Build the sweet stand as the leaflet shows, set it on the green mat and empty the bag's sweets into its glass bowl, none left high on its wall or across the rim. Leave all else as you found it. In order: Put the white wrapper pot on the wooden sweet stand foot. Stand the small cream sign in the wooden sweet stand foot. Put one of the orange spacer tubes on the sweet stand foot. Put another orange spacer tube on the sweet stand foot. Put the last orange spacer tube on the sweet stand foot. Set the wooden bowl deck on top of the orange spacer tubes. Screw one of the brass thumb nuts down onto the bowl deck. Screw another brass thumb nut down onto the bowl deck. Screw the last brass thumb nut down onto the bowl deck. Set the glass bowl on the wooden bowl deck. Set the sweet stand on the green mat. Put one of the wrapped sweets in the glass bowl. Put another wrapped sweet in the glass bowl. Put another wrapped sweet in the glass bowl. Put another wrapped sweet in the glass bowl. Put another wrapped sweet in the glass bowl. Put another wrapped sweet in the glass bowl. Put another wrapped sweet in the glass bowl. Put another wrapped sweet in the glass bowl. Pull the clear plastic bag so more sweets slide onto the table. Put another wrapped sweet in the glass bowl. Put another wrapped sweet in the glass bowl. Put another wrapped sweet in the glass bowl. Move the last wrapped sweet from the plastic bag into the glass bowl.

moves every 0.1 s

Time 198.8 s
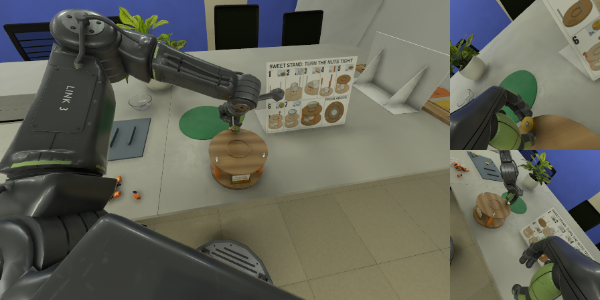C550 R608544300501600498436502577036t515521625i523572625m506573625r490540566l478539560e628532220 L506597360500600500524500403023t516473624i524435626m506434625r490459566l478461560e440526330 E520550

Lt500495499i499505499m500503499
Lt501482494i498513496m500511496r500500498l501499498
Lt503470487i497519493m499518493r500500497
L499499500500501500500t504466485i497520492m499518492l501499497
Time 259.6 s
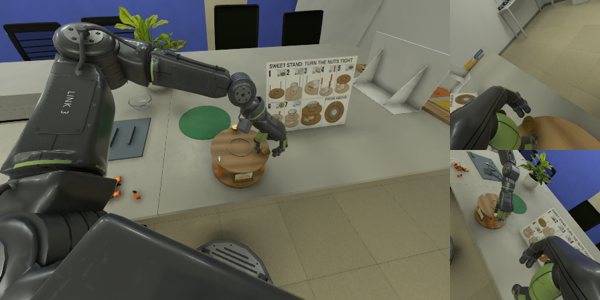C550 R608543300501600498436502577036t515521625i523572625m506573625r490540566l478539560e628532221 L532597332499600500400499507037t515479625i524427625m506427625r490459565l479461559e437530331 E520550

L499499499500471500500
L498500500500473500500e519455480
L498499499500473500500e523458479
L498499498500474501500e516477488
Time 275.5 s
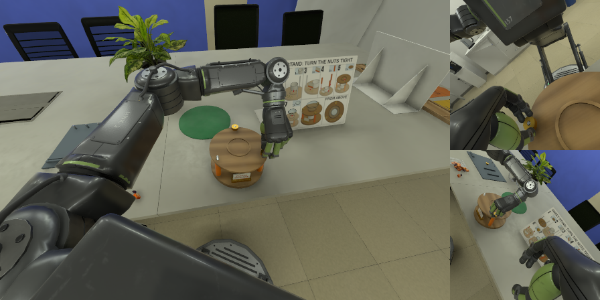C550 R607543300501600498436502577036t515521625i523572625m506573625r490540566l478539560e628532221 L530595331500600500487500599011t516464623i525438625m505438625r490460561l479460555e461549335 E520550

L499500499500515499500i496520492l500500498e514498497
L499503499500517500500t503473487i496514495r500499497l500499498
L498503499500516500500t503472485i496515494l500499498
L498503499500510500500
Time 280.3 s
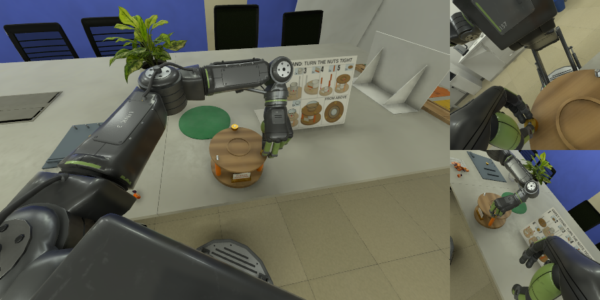C550 R607543300501600498436502577036t515521625i523572625m506573625r490540566l478539560e627532221 L530595332500600500497500600008t517463622i523440624m505439625r490460560l479461554e463548335 E520550

L497503501500517500500r500499497l500499498
L497503501500511500500l500499498
L496503501
hold
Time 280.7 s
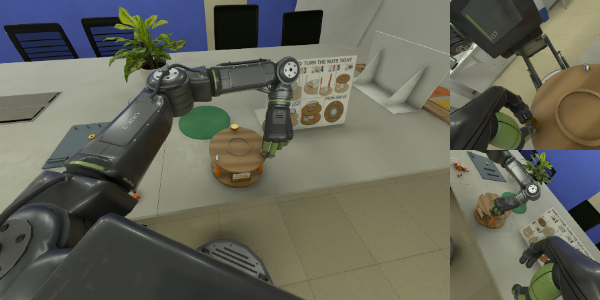C550 R607543300501600498436502577036t515521625i523572625m506573625r490540566l478539560e627532221 L530595331500600499509501600008t520463623i523440624m506440626r491459557l479460552e467549334 E520550

Lr499499499l500499499
L498499500500500500500
hold
Lr500498499
hold
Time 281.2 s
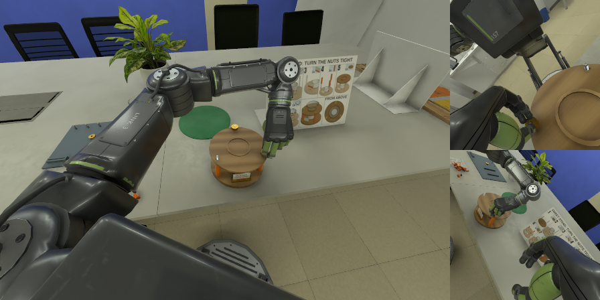C550 R607543300501600498436502577036t515521625i523572625m506573625r490540566l478539560e627532221 L531595331500600499509501600008t520463623i523440625m506440626r490458556l478459551e467549333 E520550

L499499499500500500500
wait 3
Lt500472486
Lt499476489i498513495m499514492r500500501
Lt497492497i499502499m500503497r500500503l501501503
Lt495510501i500491500m500491499r500502508l501503505
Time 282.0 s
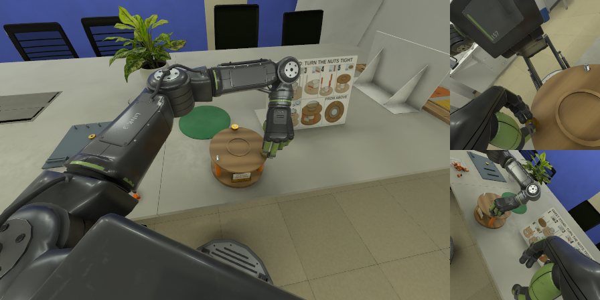C550 R607543300501600498436502577036t515521625i523572625m506573625r490540566l478539560e627532221 L531595331500600499509501600008t520463623i523440625m506440626r490457556l478459551e467549333 E520550

Lt495516502i501488501m500488500r500503508l500502505
Lt495518502i501486501m500487501r500502506
Lt496517502i501493501m500494501r500501503l500500502
Lt499505500i500498500r500500502
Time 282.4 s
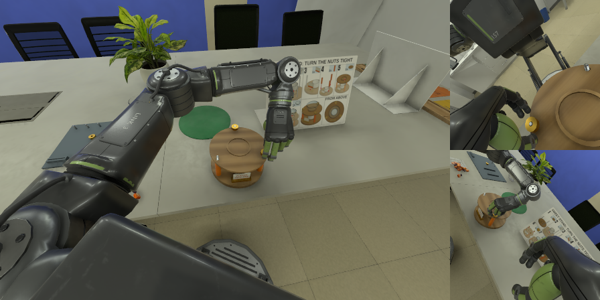C550 R607543300501600498436502577036t515521625i523572625m506573625r490540566l478539560e628532221 L531595331500600499509501600036t515478624i524428625m506428625r490460565l478461557e468549333 E520550

Lt500499500l501500502
L497500500502492500500i500501500
L495503500502479501500l500500502
L495503501501471501500
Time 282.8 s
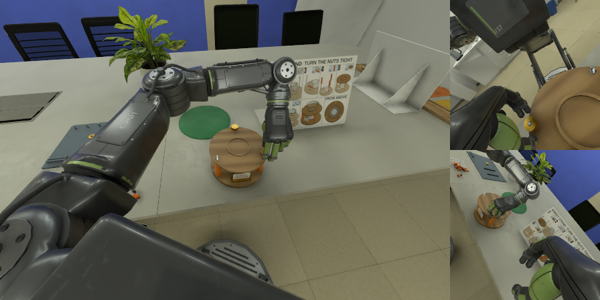C550 R607543300501600498436502577036t515521625i523572625m506573625r490540566l478539560e627532221 L530596331500600501495499600037t514479625i524427625m506427626r490460566l479461559e463549334 E520550

L497502500500468500500e468498504
L498499500500476499500
L499498499500489500500
L500499499500497500500
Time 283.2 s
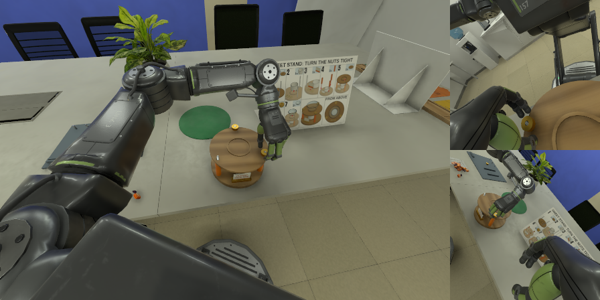C550 R607543300501600498436502577036t515521625i523572625m506573625r490540566l478539560e628532221 L530597331499600501462499593037t515479625i524428625m506427626r490460566l478461560e454549335 E520550

hold
Lt500498500i500502500m500502500
L498498500t500494500i500505500m500506500
L497496501499501499500i500505500
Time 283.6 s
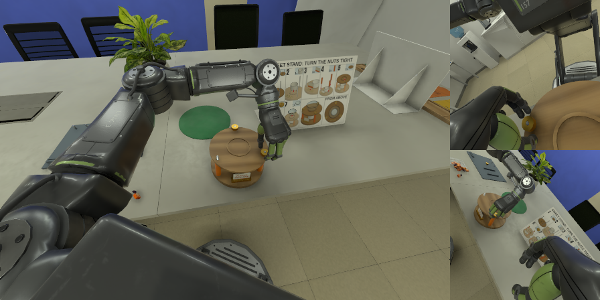C550 R607543300501600498436502577036t515521625i523572625m506573625r490540566l478539560e628532221 L530597331499600501462499592035t515478625i524429625m506428626r490460566l478461560e454549335 E520550

L498496501t500495500i500505500m500506500
L499498500500500499500t500495500i500505500m500503500
L499499499500503499500t500495500i500501500m500501499
L499499500500510500500t500495500
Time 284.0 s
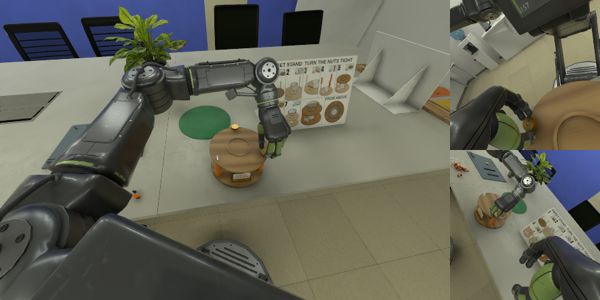C550 R607543300501600498436502577036t515521625i523572625m506573625r490540566l478539560e628532221 L530596332501600500464500593023t515471625i524434626m506433626r490460566l478461560e454549336 E520550

L499499500500514500500t500495500
L499499499500515500500t501492497i499507498m500507498r500500499l501500499
L499499499500511500500t502479492i498515496m500513496r500500497l501499498
L499499499500506500500t504467484i497521493m499519492l501500497
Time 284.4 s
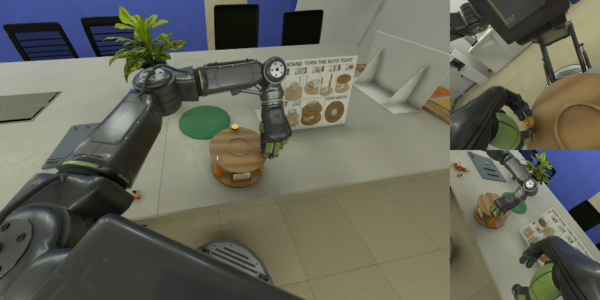C550 R607543300501600498436502577036t515521625i523572625m506573625r490540566l478539560e628532221 L530596332500600500483500598018t516468624i524435625m506435625r490460565l479461559e459550335 E520550

Lt503468485i497518494m499517493r500500497
Lt503476489i498512496m499514494r500500497l500500498
Lt503475488i498513495r500500497l500500498
L498501501501504500500t503474487m500515493r500500497l500500498
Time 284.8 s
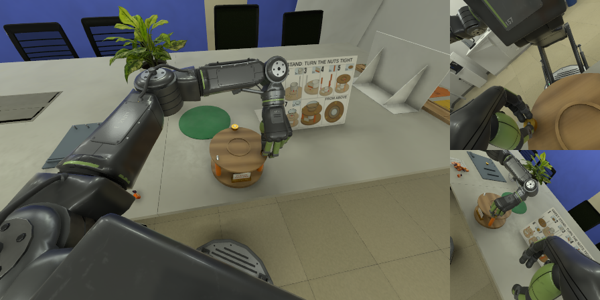C550 R607543300501600498436502577036t515521625i523572625m506573625r490540566l478539560e628532221 L530595332500600499485501599009t516463623i523440624m505437625r490460561l479461555e460550335 E520550

L498501501501512500500t503473487r500500497l501499498
L498501501501517500500t503472486i498514495m500516493l501499498e517499497
L498502500501518500500t503471485i498515494m500516492r500499497l500499498
L497502500501513500500
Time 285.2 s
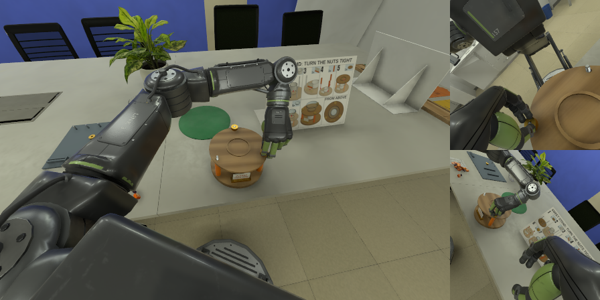C550 R607543300501600498436502577036t515521625i523572625m506573625r490540566l478539560e627532221 L530595332500600500507500600009t519463623i523440624m505438625r491460558l479460553e465549334 E520550

L496502501500507500500
L496502501r499499499l500499499
hold
L498499500500500500500
Lr500499499l500499499
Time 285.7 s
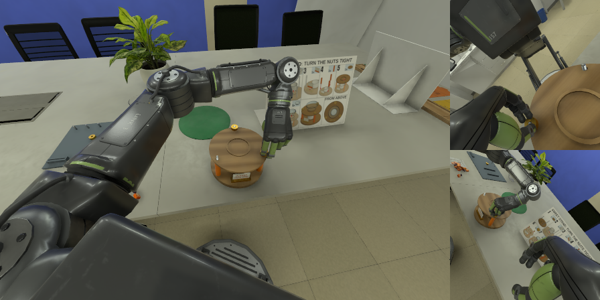C550 R607543300501600498436502577036t515521625i523572625m506573625r490540566l478539560e627532221 L530595332500600500511500599009t520463623i524440624m505438625r490459557l478459552e467550334 E520550

hold
hold
hold
L499499499500500500500
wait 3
Lt500472486i497514494m500514492r500499500
Lt498485494i498505498m500506496r500501502l500501501
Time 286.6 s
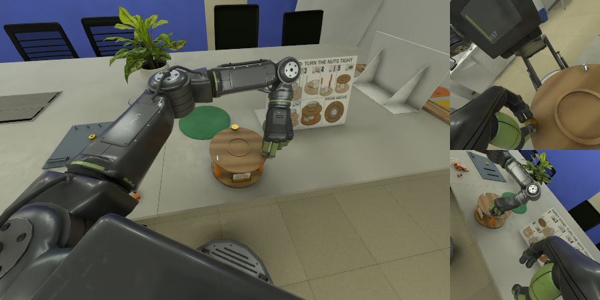C550 R607543300501600498436502577036t515521625i523572625m506573625r490540566l478539560e628532221 L531595331500600499510501599009t520463623i524440624m506438625r490458556l478458551e467550333 E520550

Lt496506500i500493500m501494499r500501503l501502505
Lt495519502i501486501m501487501r500501506
Lt495521501i500484501m501486501r500501505l500501504
Lt496521501i500490501m500491501
